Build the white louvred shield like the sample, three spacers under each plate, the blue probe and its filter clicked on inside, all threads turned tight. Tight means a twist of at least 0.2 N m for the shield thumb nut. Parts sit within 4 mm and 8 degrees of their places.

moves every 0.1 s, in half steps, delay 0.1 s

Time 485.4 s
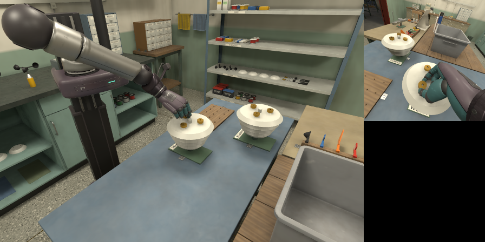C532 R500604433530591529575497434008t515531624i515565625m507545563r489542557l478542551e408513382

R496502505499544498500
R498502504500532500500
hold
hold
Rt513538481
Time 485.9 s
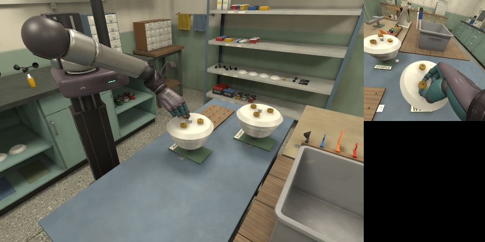C532 R500604433537591521556496417008t514532623i515565625m507545563r490543556l478542551e415519383

hold
hold
R498500501t507521493i503479493
Rt499500500i500500501
R498498501t499498500i500502500
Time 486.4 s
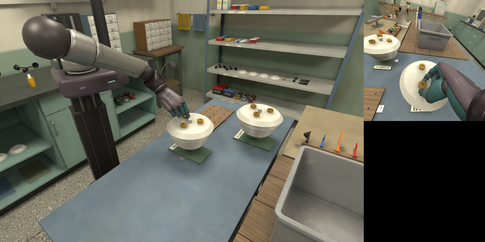C532 R500604433537591521555496417008t514532624i515565625m507545563r490543556l478542551e416519383

R498498501t500496500i500504500
R498498501t501492500i500506499m500500502r500499502l500499501
R498494501t502491500m500498507r500500504l500500503
R498486501i500501500m500498507r500499504l500499504
R498478501t501498501m500499507
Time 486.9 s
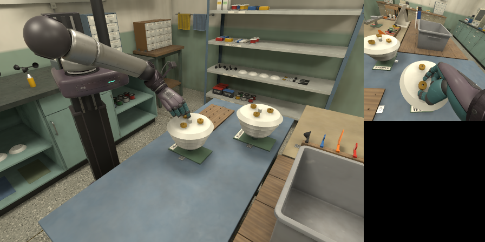C532 R500604433537591520554496416019t514524624i515572625m507544566r490542558l478541553e416519383

R496472500t500501501m500500505r500497504l501497504e489484502
R497470502m500500502r500498505l501498503
R496478500m500500502l501499503
R498488501
Rr500500501
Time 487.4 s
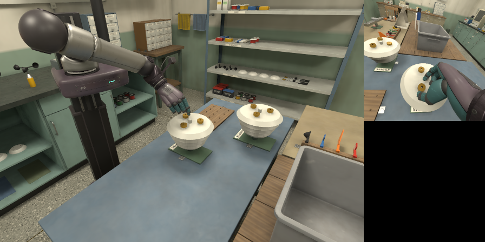C532 R500599433537591520554496416020t515522625i515572626m507543573r490540565l478538558e414515383

R498498501
Rl500500501
hold
R499494498500498500500
R501486497500492500500
R507482492500476500500
R514480488500456500500
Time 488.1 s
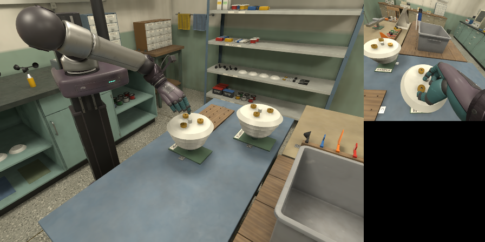C532 R501598433537591521556496417020t515522625i515572626m507543574r490540566l478539560e414514384

R520482482500438500500e434456501
R523486480500426500500
R525492479502420499500
R527494478502418499500
R529496479501418497500
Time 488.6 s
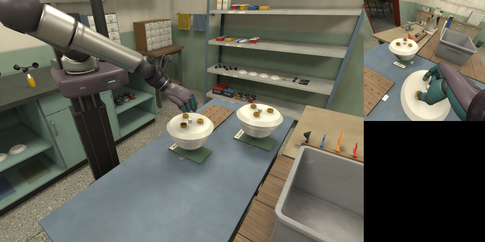C532 R505596430522591536588497452020t515522625i515571626m507543574r490540566l478539560e404503385

R531494478500418496500
R533494477500416496500
R529496479502414499500
R526500481501414502500
R524506482501416502500
